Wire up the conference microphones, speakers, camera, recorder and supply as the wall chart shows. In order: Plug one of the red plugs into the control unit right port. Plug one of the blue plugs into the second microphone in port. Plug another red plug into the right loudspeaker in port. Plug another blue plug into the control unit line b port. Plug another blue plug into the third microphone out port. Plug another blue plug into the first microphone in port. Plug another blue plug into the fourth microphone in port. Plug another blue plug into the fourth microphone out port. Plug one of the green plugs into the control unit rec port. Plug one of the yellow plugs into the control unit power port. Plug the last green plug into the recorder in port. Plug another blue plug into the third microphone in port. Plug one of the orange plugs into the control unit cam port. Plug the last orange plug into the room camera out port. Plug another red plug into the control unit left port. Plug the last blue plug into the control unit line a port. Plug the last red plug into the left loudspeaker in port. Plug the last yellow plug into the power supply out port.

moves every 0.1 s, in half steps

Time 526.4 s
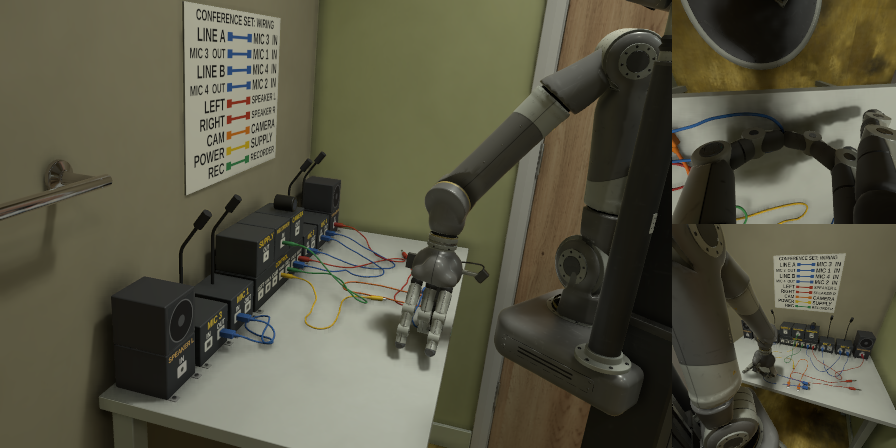C518 R554644514491599487465485407000t500489658i530608670m500507661r470597675e625504506

hold
hold
hold
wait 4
Re503500509
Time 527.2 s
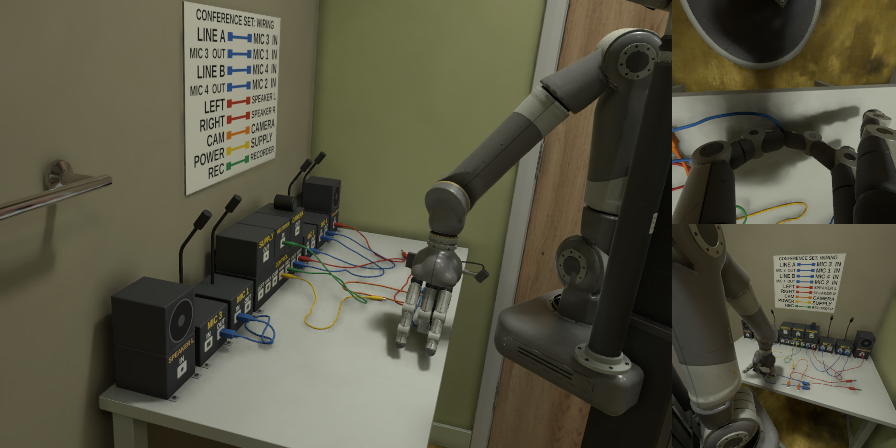C518 R554644514491599487465485407000t500489658i530608670m500507661r470595677e625504506

hold
hold
hold
Re501500508
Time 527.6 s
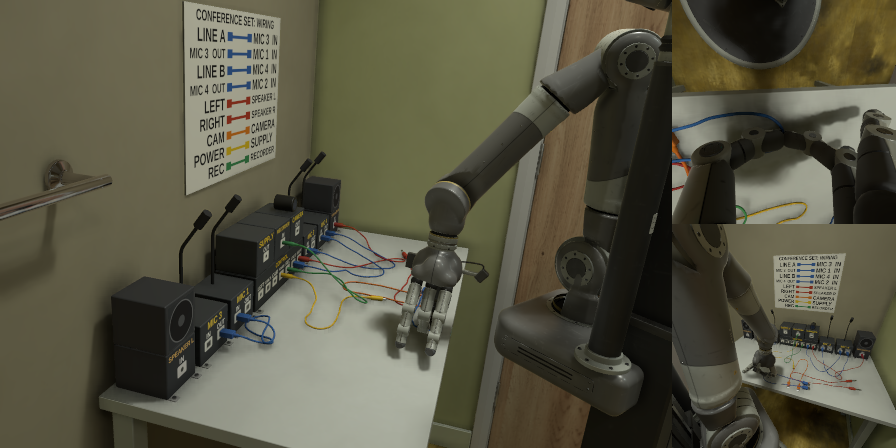C518 R554644514491599487465485407000t500489658i530608670m500507661r470595677e626504507

hold
hold
hold
hold
hold
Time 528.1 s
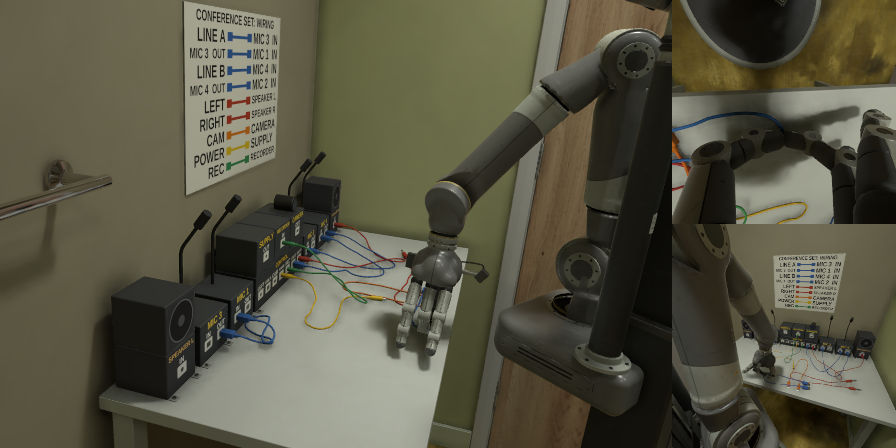C518 R554644514491599487465485407000t500489658i530608670m500507661r470595677e626504508

Re503500509
hold
hold
hold
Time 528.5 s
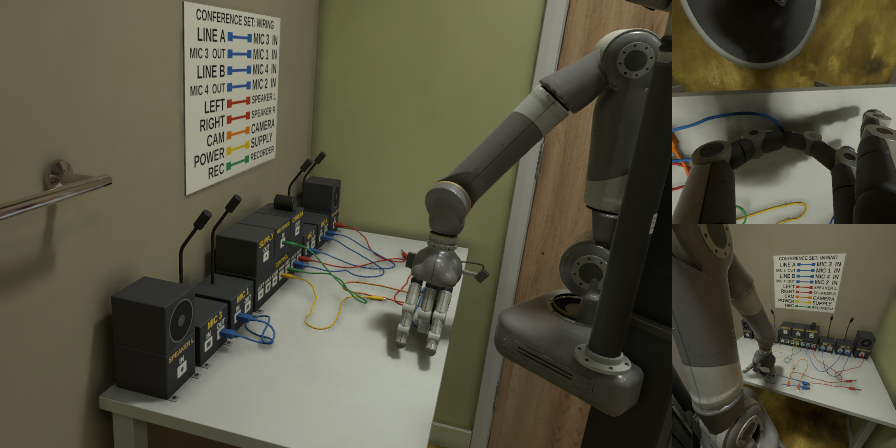C518 R554644514491599487466485407000t500489658i530608670m500507661r470595677e626504509

hold
hold
R502496500
R502488502e510498503
R501476508500498500500e520498503
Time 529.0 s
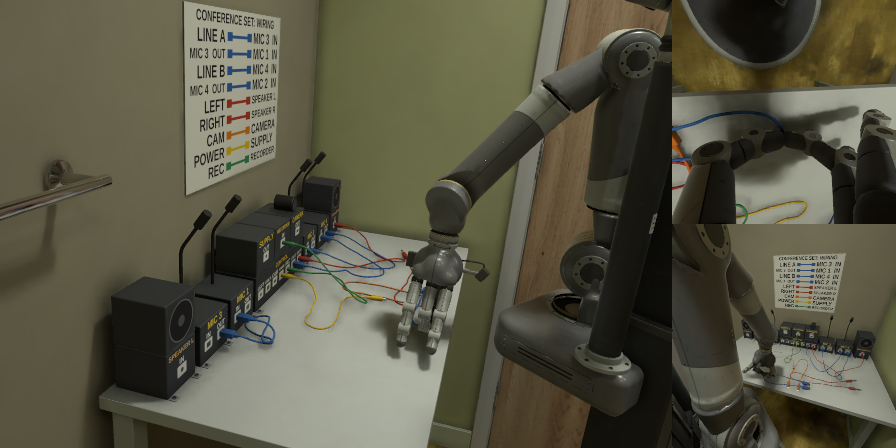C518 R554643514491599487465485407000t500489658i530608670m500507661r470595677e627503509

R500462512500496500500
R503450519500496500500
R503442523500494500500
R500438524500494498500
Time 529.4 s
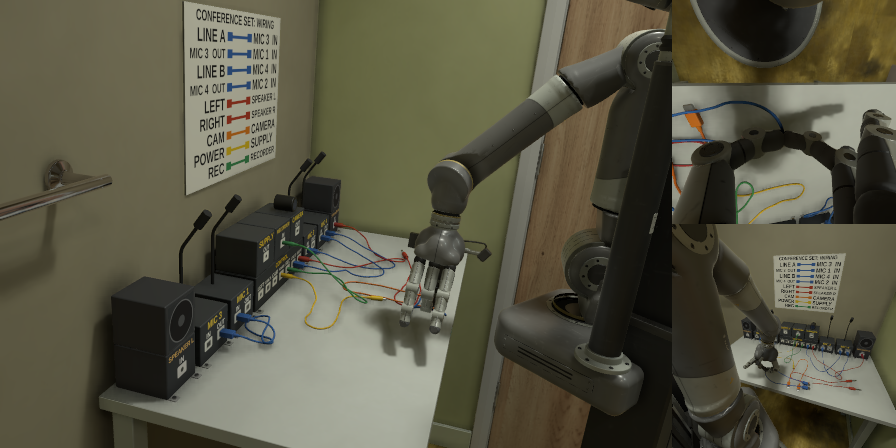C518 R554633518491599486469484406000t500489658i530608670m500507661r470595677e636503507

R502438529500496498500
R503440537
R504440543500498498500
R503440549
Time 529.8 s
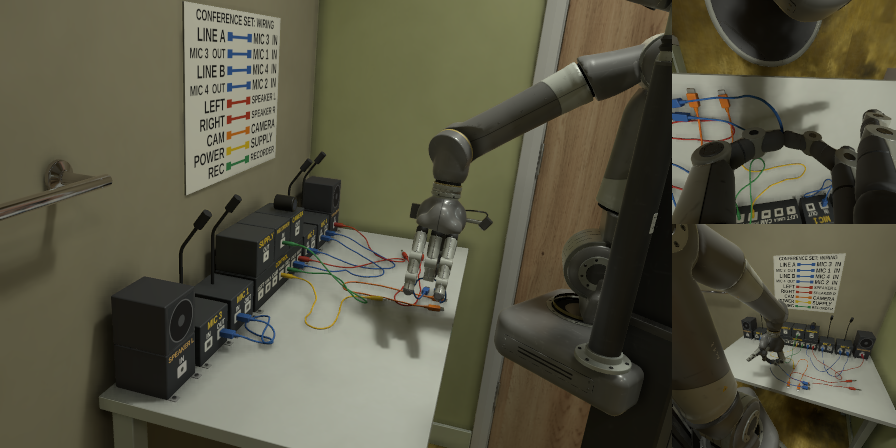C518 R555619525492599486471484405000t500489658i530608670m500507661r470595677e643504505

R502442553
R502444557500500500500
R504446557
R503448561
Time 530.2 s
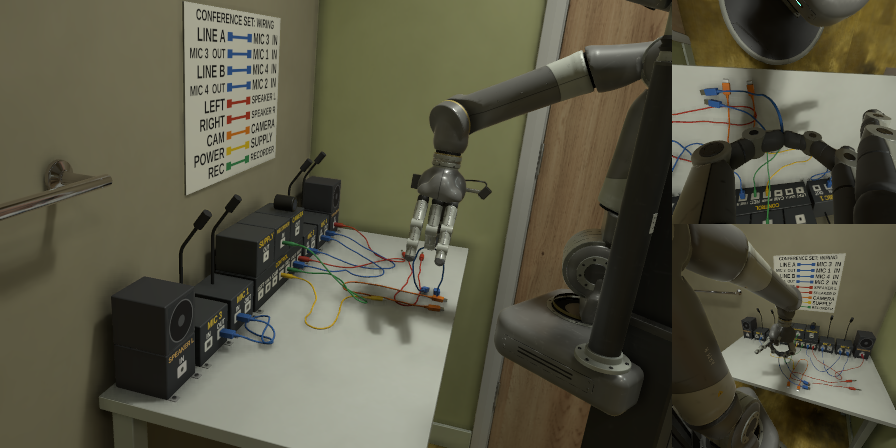C518 R556606538491599486472484405000t500489658i530608670m500507660r470595677e645504505

R503452563
R501452561
R498448554
R494442544
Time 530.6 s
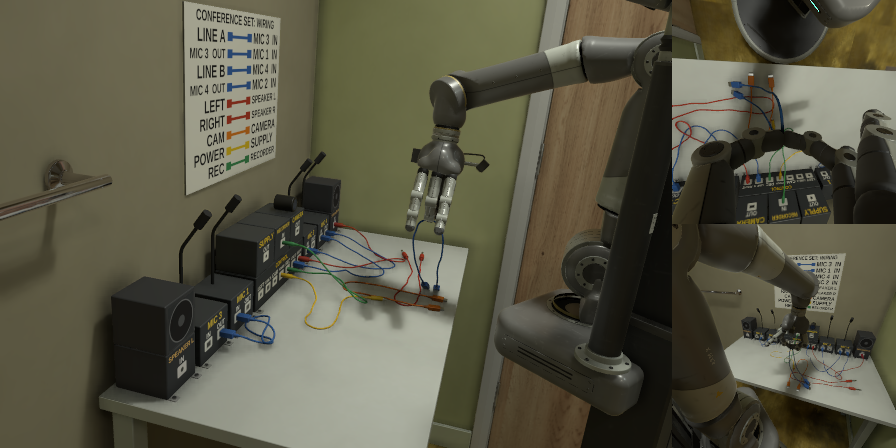C518 R556594551491599486472484405000t500489658i530608670m500507660r470595677e642504507

R487436530
R483432518
R481436507
R477450489
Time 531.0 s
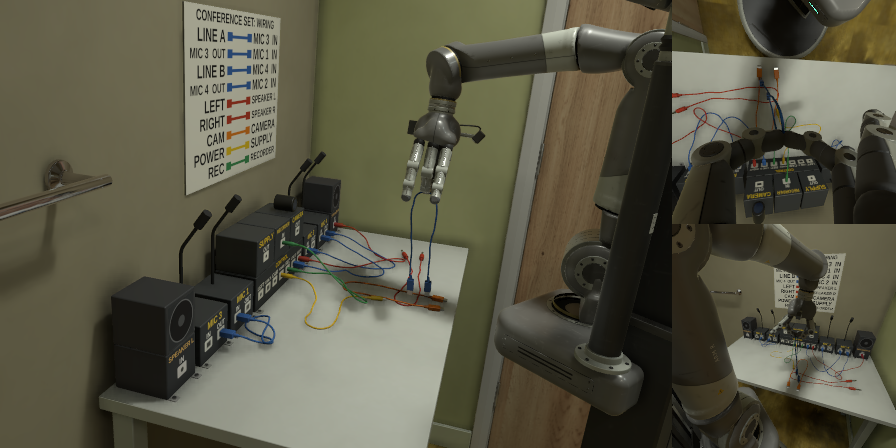C518 R553580556492599486471484405000t500489658i530608670m500507660r470595677e639503508

R478464470
R481480453
R481492440
R480500432
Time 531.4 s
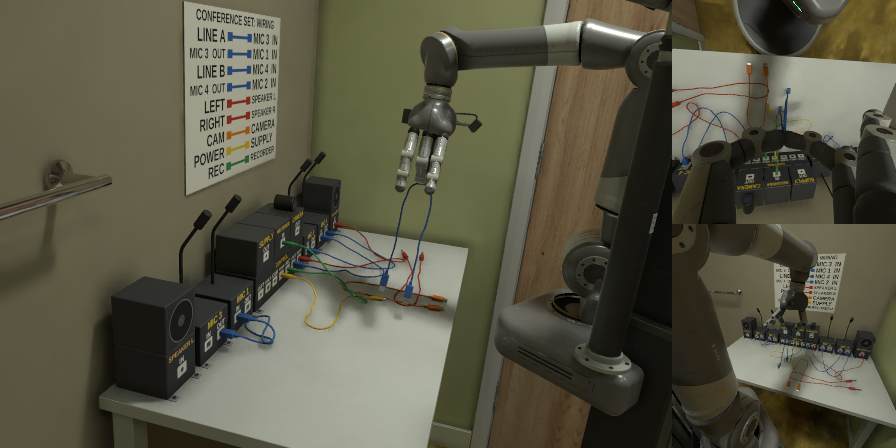C518 R548574546492599486471485405000t500489658i530608670m500507661r470595677e640504507

R480502432
R481500435
R481500437
R483502441
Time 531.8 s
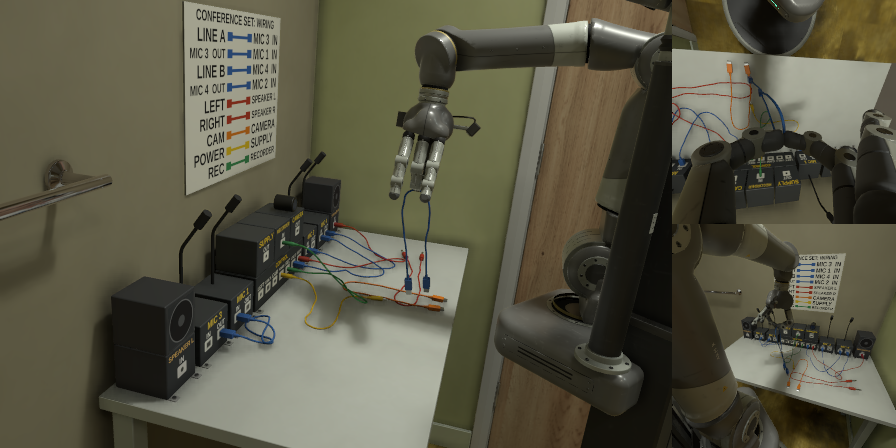C518 R544575531492599487471485405000t500489658i530608670m500507661r470595677e642504506

R484504445
R485504449
R485504449
R483504449
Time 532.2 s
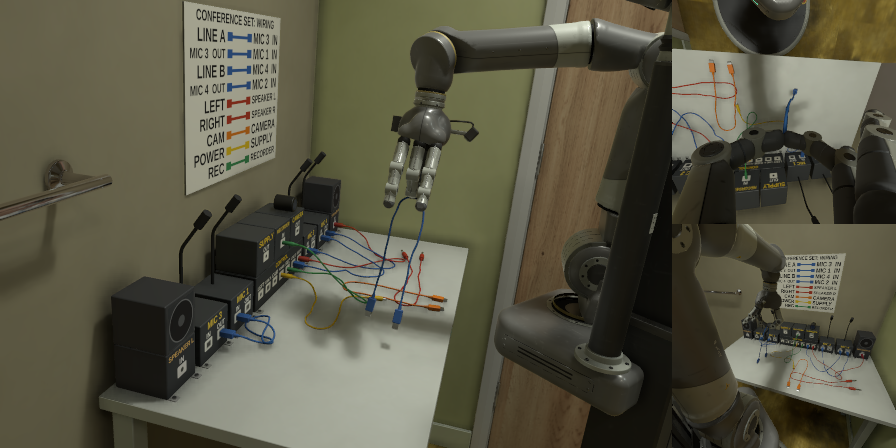C518 R540576519492599487471485405000t500489658i530608670m500507661r470595677e642504505

R485504449
R485504449
R485504451
R488502458
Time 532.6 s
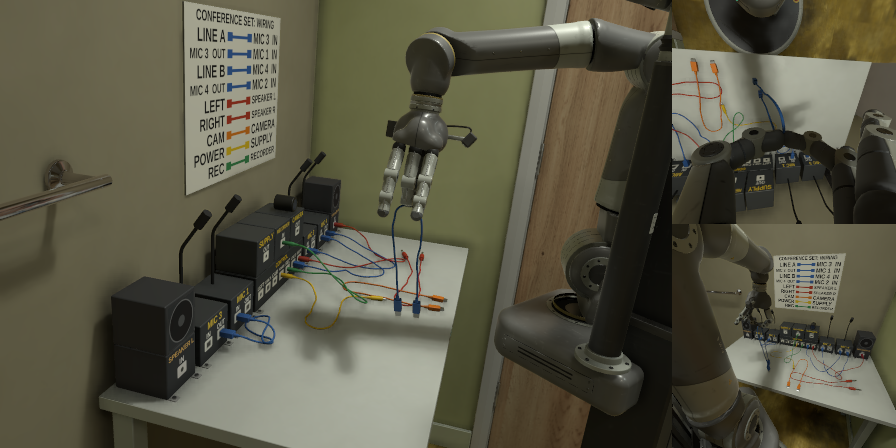C518 R537577508492599487471485405000t500489658i530608670m500507661r470595677e640504506

R491502466
R495502479
R498502490
R499500496
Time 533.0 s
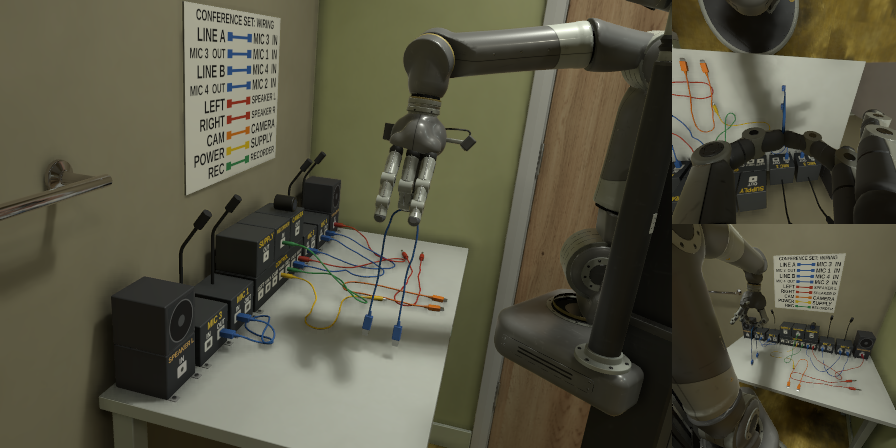C518 R535577503492599486471485405000t500489658i530608670m500507661r470595677e639504506

hold
hold
hold
hold
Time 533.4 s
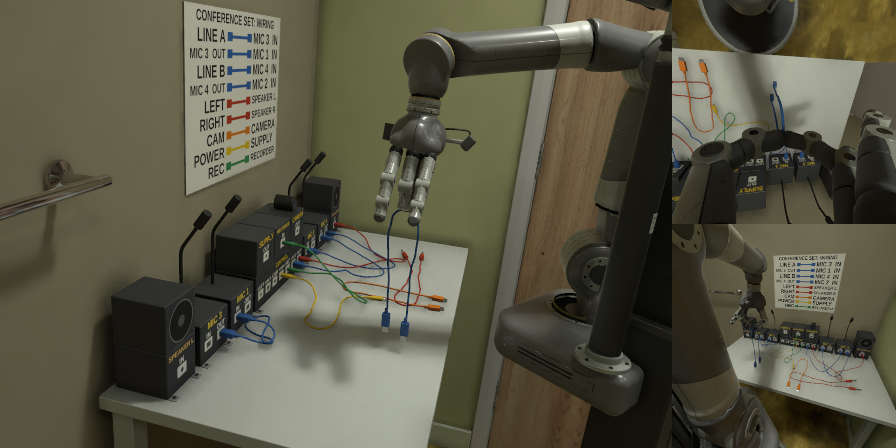C518 R535577503492599486471485405000t500489658i530608670m500507661r470595677e639504506

hold
R500502500500496500500
R499508496500488500500
R498518490500476500500
